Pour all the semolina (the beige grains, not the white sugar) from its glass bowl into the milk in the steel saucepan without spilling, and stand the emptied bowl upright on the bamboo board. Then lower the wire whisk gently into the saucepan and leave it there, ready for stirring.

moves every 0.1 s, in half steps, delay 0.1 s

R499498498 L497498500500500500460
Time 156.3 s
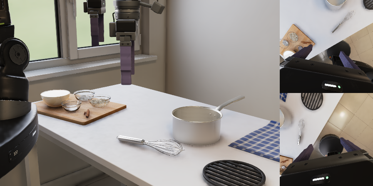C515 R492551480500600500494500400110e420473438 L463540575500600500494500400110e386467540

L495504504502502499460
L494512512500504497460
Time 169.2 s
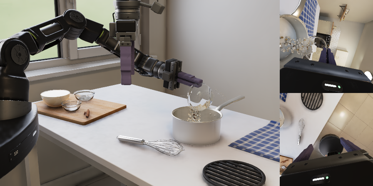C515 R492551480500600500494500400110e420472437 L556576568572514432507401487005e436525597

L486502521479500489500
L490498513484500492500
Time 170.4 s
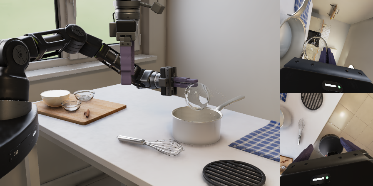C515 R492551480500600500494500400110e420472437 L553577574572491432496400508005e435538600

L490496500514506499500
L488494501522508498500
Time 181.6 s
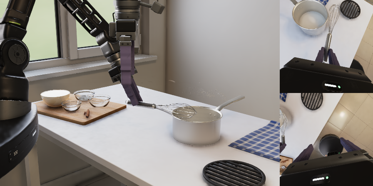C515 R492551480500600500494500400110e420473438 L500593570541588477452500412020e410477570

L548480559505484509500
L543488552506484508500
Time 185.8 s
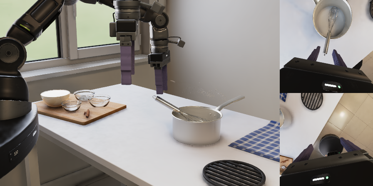C515 R492551480500600500494500400110e420472437 L522587583506600498465500406051e437490570

L438446521
L444454519
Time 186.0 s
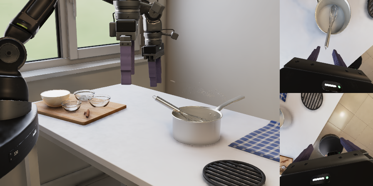C515 R492551480500600500494500400110e420472438 L514579586506600498465500406051e431485570

L460466514
L473478508
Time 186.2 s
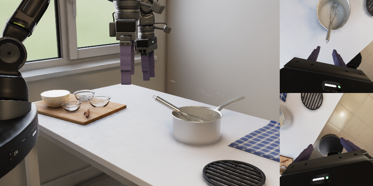C515 R492551480500600500494500400110e420472438 L508574588506600498465500406051e425482570

L487490503
hold
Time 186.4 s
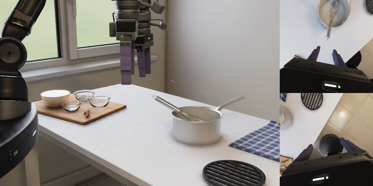C515 R492551480500600500494500400110e420473438 L505572589506600498465500406051e422480569

hold
hold
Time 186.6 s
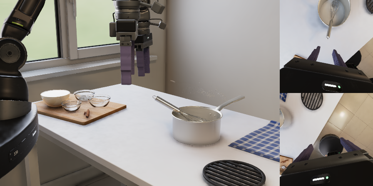C515 R492551480500600500494500400110e420473438 L505571589506600498465500406051e422480569

hold
hold
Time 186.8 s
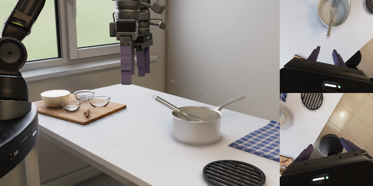C515 R492551480500600500494500400110e420473438 L505571589506600498465500406051e422480569

hold
hold
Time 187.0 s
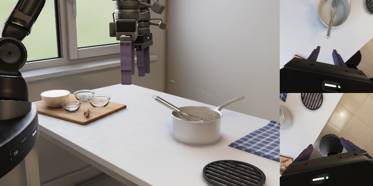C515 R492551480500600500494500400110e420472438 L505571589506600498465500406051e422480569

hold
hold
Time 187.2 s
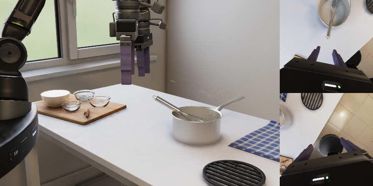C515 R492551480500600500494500400110e420472438 L505571589506600498465500406051e422480569

hold
hold
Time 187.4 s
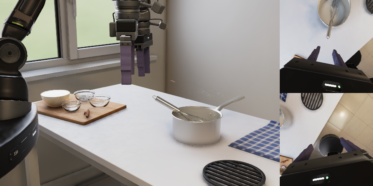C515 R492551480500600500494500400110e420472438 L505571589506600498465500406051e422480569

hold
hold
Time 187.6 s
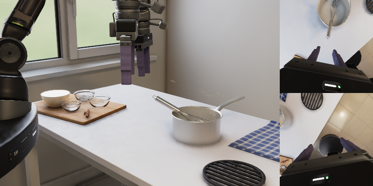C515 R492551480500600500494500400110e420472438 L505571589506600498465500406051e422480569

hold
hold
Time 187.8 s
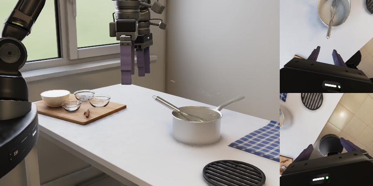C515 R492551480500600500494500400110e420472438 L505571589506600498465500406051e422480569

hold
hold
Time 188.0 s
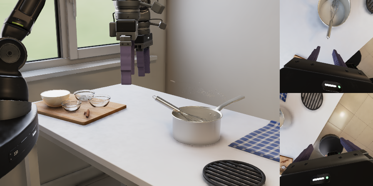C515 R492551480500600500494500400110e420472438 L505571589506600498465500406051e422480569

hold
hold
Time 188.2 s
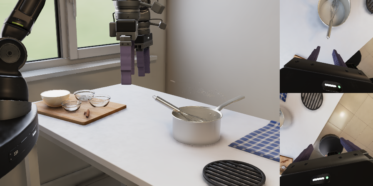C515 R492551480500600500494500400110e420472438 L505571589506600498465500406051e422480569

hold
hold
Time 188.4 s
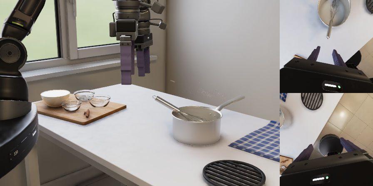C515 R492551480500600500494500400110e420472438 L505571589506600498465500406051e422480569

hold
hold
